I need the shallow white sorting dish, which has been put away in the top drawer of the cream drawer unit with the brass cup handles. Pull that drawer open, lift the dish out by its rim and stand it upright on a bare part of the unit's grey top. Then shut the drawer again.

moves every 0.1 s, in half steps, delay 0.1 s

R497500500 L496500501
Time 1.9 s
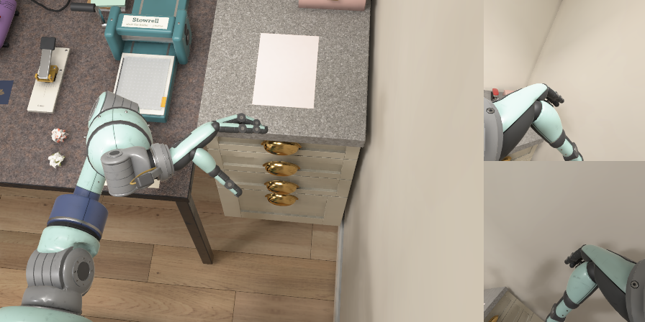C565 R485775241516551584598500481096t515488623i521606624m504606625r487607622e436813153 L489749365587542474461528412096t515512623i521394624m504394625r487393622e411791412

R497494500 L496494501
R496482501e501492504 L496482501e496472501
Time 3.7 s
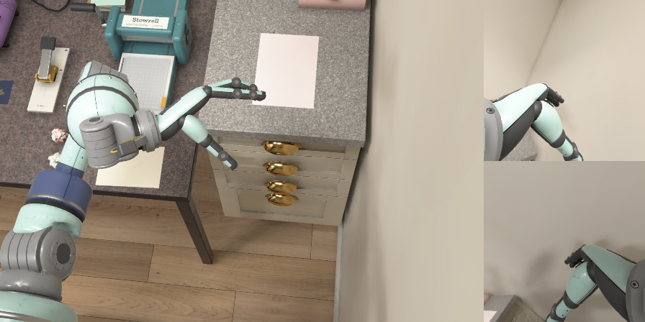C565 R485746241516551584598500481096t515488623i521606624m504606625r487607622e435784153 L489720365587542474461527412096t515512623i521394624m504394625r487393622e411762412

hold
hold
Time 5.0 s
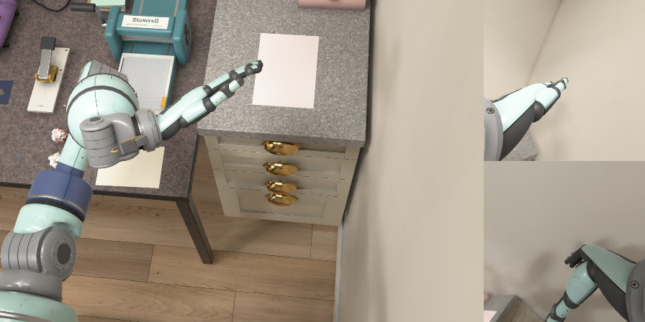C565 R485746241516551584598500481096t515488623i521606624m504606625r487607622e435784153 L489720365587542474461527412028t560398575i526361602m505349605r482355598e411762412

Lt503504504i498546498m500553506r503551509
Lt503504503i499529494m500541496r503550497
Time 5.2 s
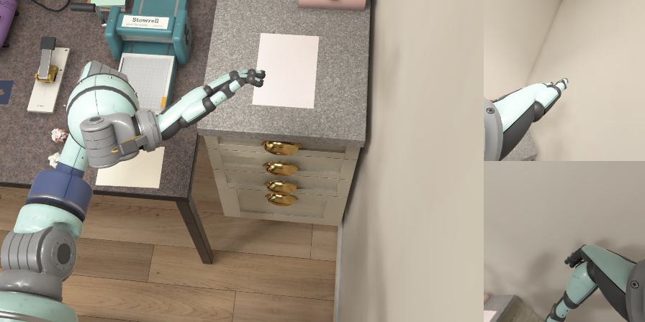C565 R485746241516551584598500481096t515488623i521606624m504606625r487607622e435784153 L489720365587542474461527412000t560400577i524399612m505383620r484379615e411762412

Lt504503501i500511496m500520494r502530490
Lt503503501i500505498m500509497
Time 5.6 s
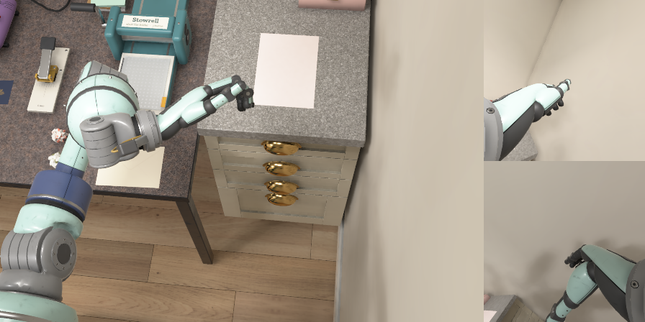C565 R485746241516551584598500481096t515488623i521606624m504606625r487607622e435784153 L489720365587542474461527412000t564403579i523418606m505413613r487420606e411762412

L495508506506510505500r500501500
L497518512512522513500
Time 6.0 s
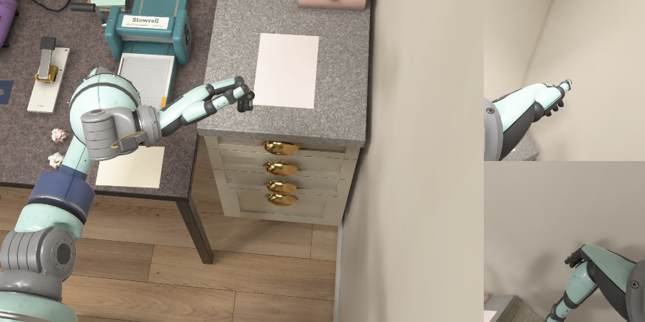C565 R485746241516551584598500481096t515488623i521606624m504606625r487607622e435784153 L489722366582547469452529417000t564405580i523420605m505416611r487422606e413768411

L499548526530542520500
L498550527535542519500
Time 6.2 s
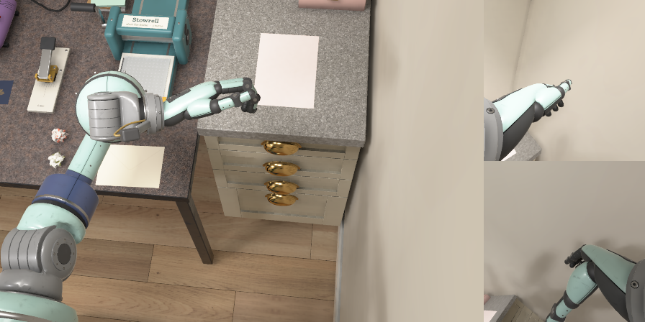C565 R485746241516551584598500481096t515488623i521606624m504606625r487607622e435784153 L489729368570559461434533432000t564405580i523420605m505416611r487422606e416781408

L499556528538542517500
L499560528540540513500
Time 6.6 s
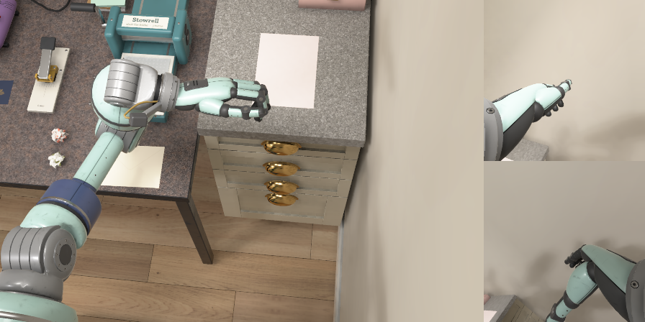C565 R485746241516551584598500481096t515488623i521606624m504606625r487607622e435784153 L488741374552576460416538462000t565405580i523420605m505416611r487422606e416789405

L500576530547536502500
L499578531547534499500
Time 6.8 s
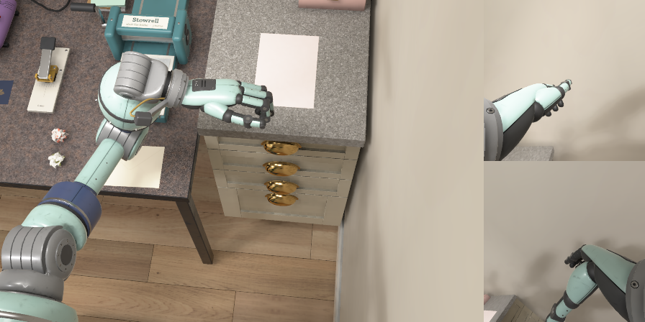C565 R485746241516551584598500481096t515488623i521606624m504606625r487607622e435784153 L489751378543585469410541487000t565405580i523420605m505416611r487422606e414797402

L499582531550530497500
L496586531552528493500
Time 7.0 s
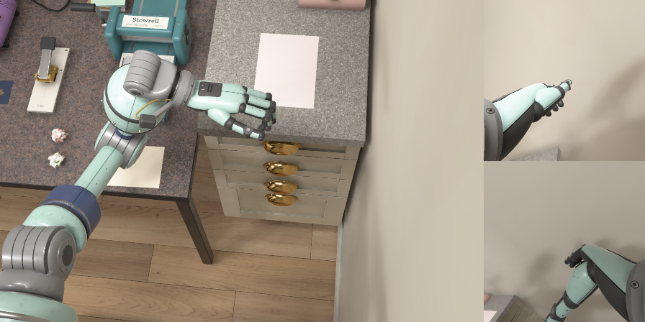C565 R485746241516551584598500481096t515488623i521606624m504606625r487607622e435784153 L489760382541589479410543506000t565405580i523420605m505416611r487422606e412803399

L496588531553528490500
L497590530552526488500
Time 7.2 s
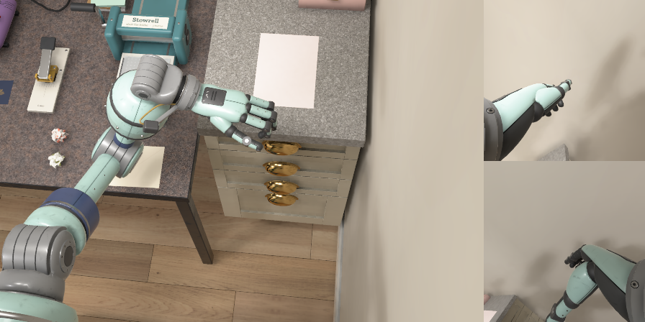C565 R485746241516551584598500481096t515488623i521606624m504606625r487607622e435784153 L489770386542590492413543524000t565405580i523420605m505416611r487422606e408810395

L498594527553522487500
L497596525555518486500
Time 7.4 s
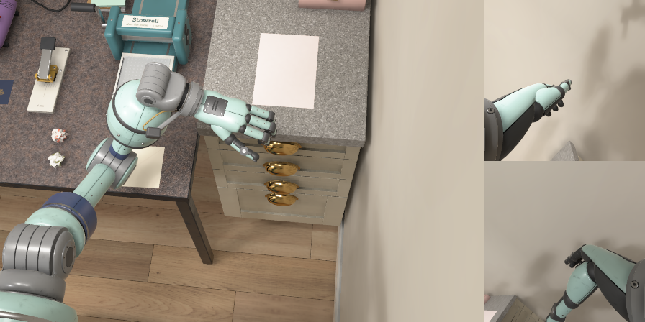C565 R485746241516551584598500481096t515488623i521606624m504606625r487607622e435784153 L489778389545589502416541536000t565405580i523420605m505416611r487422606e405813393

L495596524555514486500
L496596521556514488500
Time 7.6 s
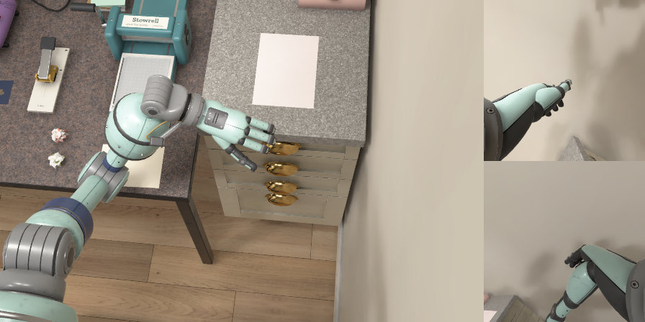C565 R485746241516551584598500481096t515488623i521606624m504606625r487607622e435784153 L489791393552583520423535553000t565405580i523420605m505416611r487422606e395823385

L499594518557512492500
L502594516558508494500
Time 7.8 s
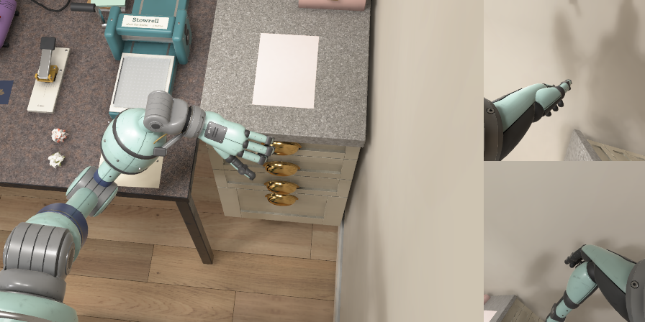C565 R485746241516551584598500481096t515488623i521606624m504606625r487607622e435784153 L489799395556577531426529561000t565405580i523420605m505416611r487422606e391825382

L502592513558504496500
L503588510558502501500
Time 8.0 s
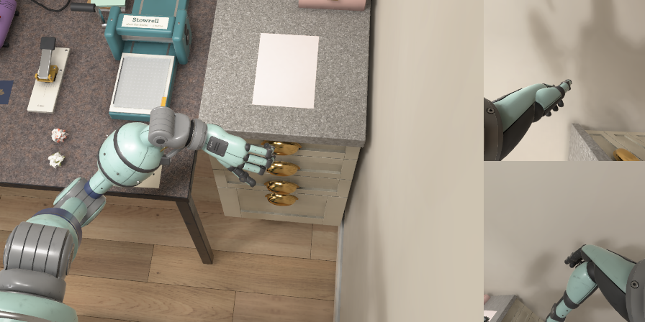C565 R485746241516551584598500481096t515488623i521606624m504606625r487607622e435784153 L490812398559564549429512569000t565405580i523420605m505416611r487422606e380830374

L504582509559502508500
L506578508557500512500
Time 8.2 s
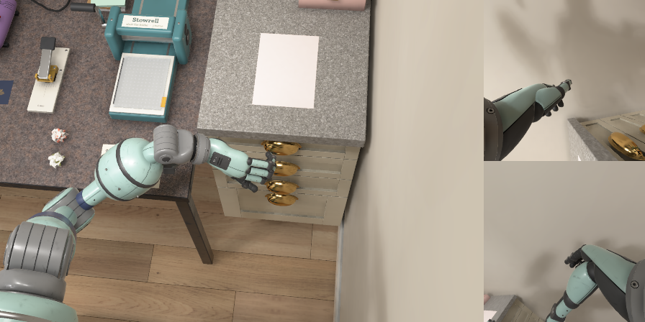C565 R485746241516551584598500481096t515488623i521606624m504606625r487607622e435784153 L490819399559556558429500571000t564405580i523420605m505416611r487422606e377830372

L509572508553496517500e517518477
L509568506553496523500e533522475
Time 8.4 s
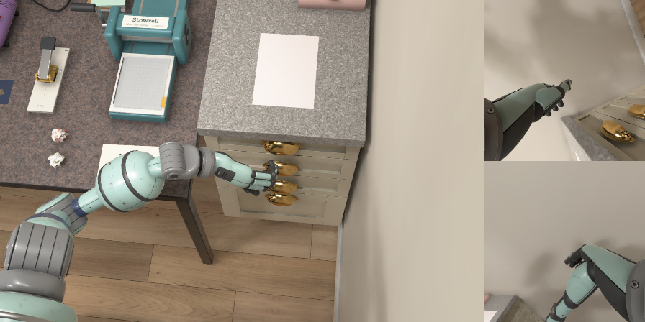C565 R485746241516551584598500481096t515488623i521606624m504606625r487607622e436784153 L491830400556541572430477568000t565405580i523420605m505416611r487422606e374832368

L511560504551494527500
L509554506549494531500
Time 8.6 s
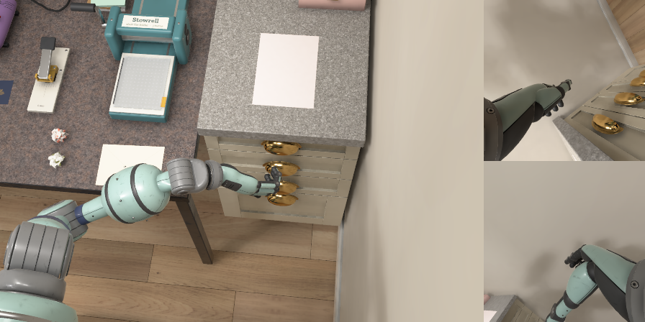C565 R485746241516551584598500481096t515488623i521606624m504606625r487607622e436784153 L493837401551531580432457560000t565405580i523420605m505416611r487422606e377834365

L509550506547492535500
L509546506543492537500
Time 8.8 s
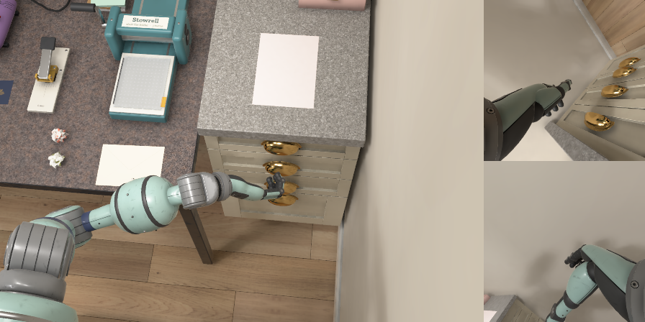C565 R485746241516551584598500481096t515488623i521606624m504606625r487607622e436784153 L494841401548524585436444552000t565405580i523420605m505416611r487422606e378835365

L511542504540492540500
L511538504537490542500e576510490
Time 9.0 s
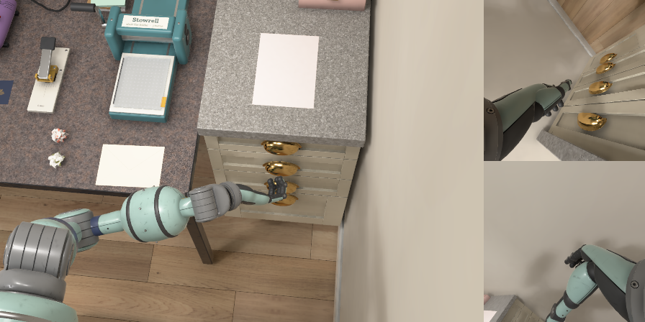C565 R485746241516551584598500481096t515488623i521606624m504606625r487607622e436784153 L495847402541513590446424536000t565405580i523420605m505416611r487422606e386836364

L508534504534490545500e580508487
L507530502532490546500
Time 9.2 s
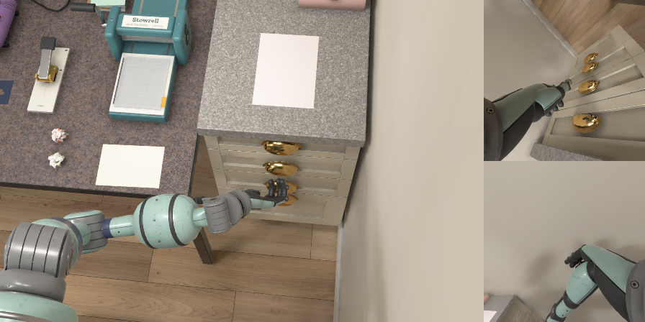C565 R485746241516551584598500481096t515488623i521606624m504606625r487607622e436784153 L496851403536506593459411522000t565405580i523420605m505416611r487422606e392837362

L508528501528490544500
L507524502524490542500
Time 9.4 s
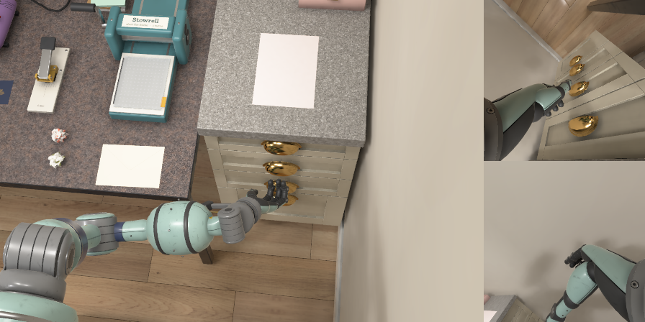C565 R485746241516551584598500481096t515488623i521606624m504606625r487607622e436784153 L497854403532500595475404509000t565405580i523420605m505416611r487422606e399837362

L504516502518492534500
L503510500511494524500
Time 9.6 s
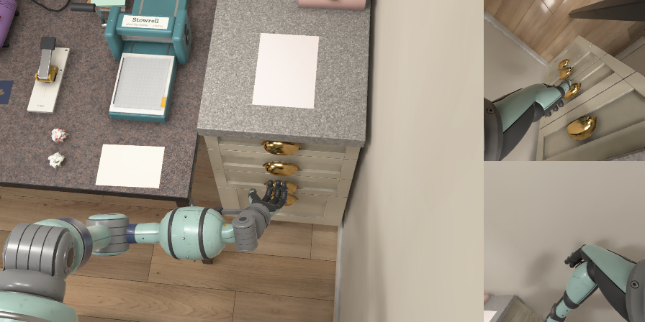C565 R485746241516551584598500481096t515488623i521606624m504606625r487607622e436784153 L498856403529497596487401501000t565405580i523420605m505416611r487422606e402837362

L500506500505496514500
hold
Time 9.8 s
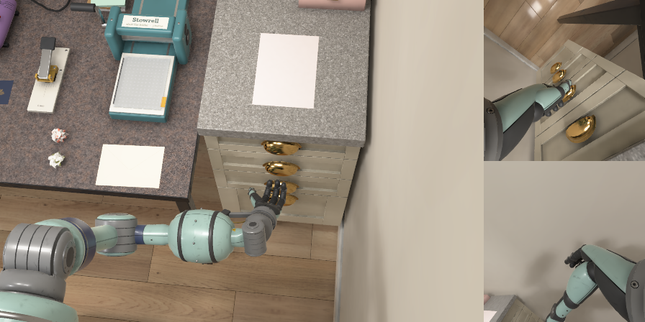C565 R485746241516551584598500481096t515488623i521606624m504606625r487607622e436784153 L499857403527495596498400495000t565405580i523420605m505416611r487422606e407837361

hold
hold
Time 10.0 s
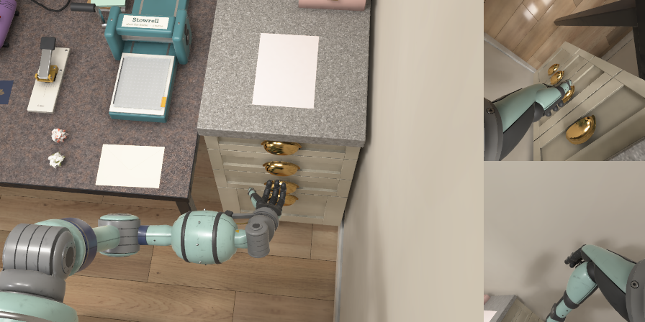C565 R485746241516551584598500481096t515488623i521606624m504606625r487607622e436784153 L499858403527495596498400495000t565405580i523420605m505416611r487422606e407837361

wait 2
L496498501
hold
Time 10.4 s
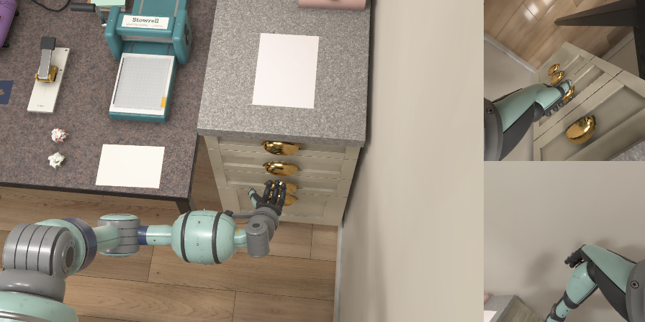C565 R485746241516551584598500481096t515488623i521606624m504606625r487607622e436784153 L499858403527495596498400495000t565405580i523420605m505416611r487422606e407837361

hold
hold
L501502532503498500500
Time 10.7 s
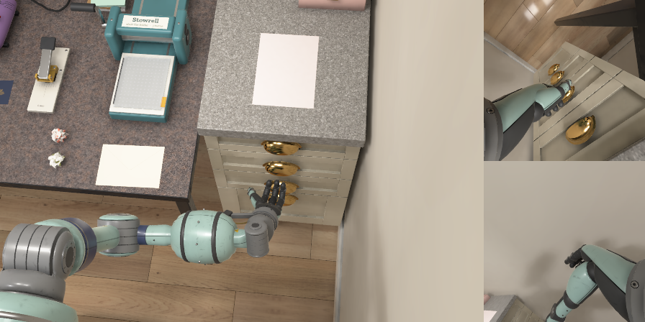C565 R485746241516551584598500481096t515488623i521606624m504606625r487607622e436784153 L498858403527495596498400495000t565405580i523420605m505416611r487422606e407837361

L504504565504496499500
L504502575
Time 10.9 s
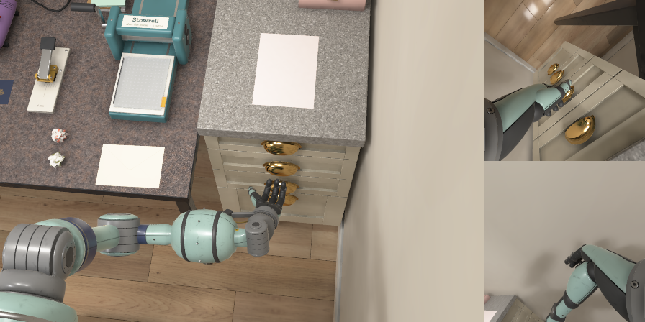C565 R485746240516551584598500481096t515488623i521606624m504606625r487607622e436784153 L499858406527494596498400494000t565405580i523420605m505416611r487422606e407836362

L504500568502498499500
L504498555503498500500
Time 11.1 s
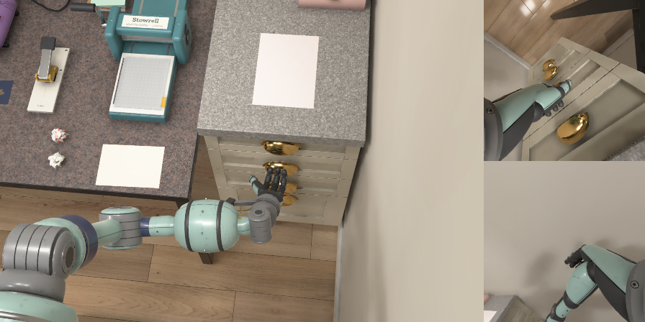C565 R485746241516551584598500481096t515488623i521606624m504606625r487607622e436784153 L500858416525493596498400493000t565405580i523420605m505416611r487422606e409833367

L503496543502496499500
L500492530
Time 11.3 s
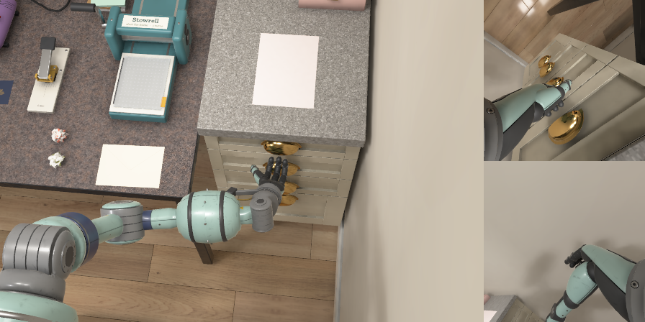C565 R485746241516551584598500481096t515488623i521606624m504606625r487607622e436784153 L501858422524491597498400491000t565405580i523420605m505416611r487422606e411832369

L498490517
L498482507
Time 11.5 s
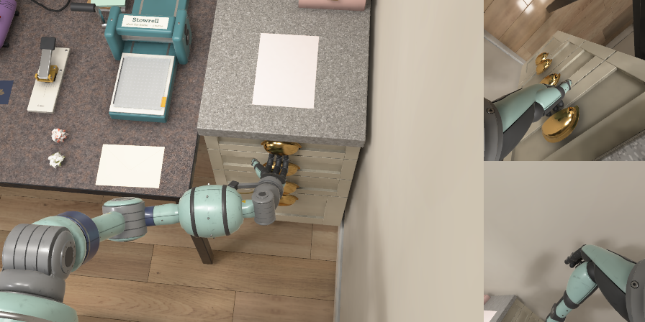C565 R485746241516551584598500481096t515488623i521606624m504606625r487607622e436784153 L501858425523491597498400492000t565405580i523420605m505416611r487422606e411832369

L498472504
L498468504
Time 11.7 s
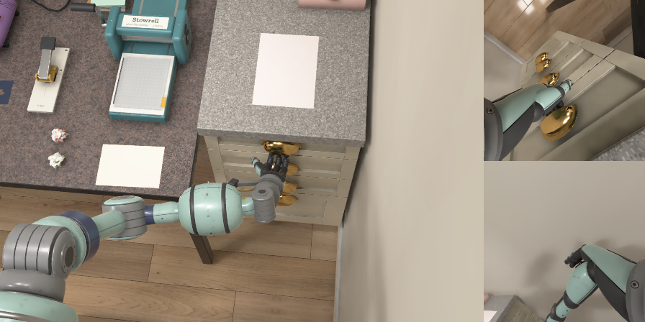C565 R485746241516551584598500481096t515488623i521606624m504606625r487607622e436784153 L501856425523492597498400492000t565405580i523420605m504416610r487422606e411831370

L497470502
L495480496m501500501
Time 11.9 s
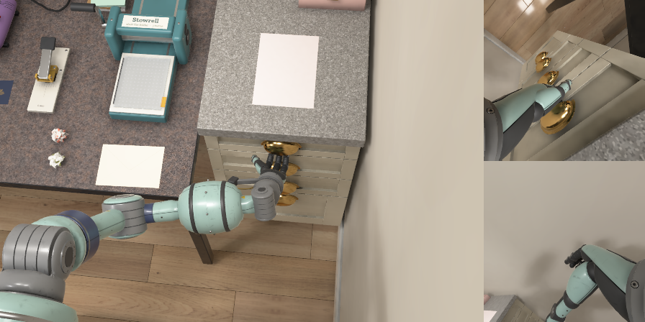C565 R485746241516551584598500481096t515488623i521606624m504606625r487607622e436784153 L501853425523492597498400492000t565405580i523420605m504416610r487422606e411831371

L494492489500500500500
L494498479498502501500m500500501
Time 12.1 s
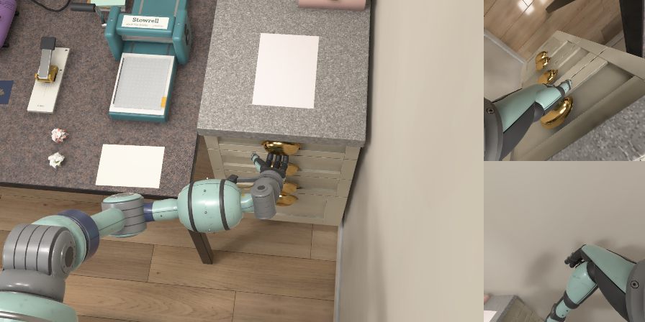C565 R485746241516551584598500481096t515488623i521606624m504606625r487607622e436784153 L501851424523492597498400492000t565405580i523420605m505416611r487422606e411831371

L493500465
L491500442496504501500e510516467
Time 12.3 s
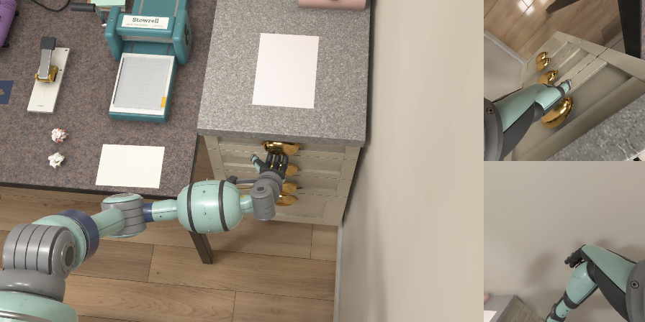C565 R485746241516551584598500481096t515488623i521606624m504606625r487607622e436784153 L501851424523492597498400492000t565405580i523420605m505416611r487421607e410831371

L489500416493506500500m500500499
L487500394491508502500i500500499r500503495
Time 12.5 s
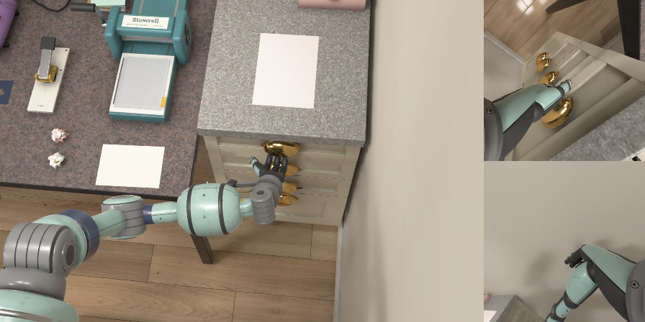C565 R486746242516551584598501481096t515488623i521606624m504606625r487607622e436784153 L500851419524492597498400492000t565405580i523420605m505416612r487420609e409833367

L487498397491508502500r500502496
L487500407491508502500
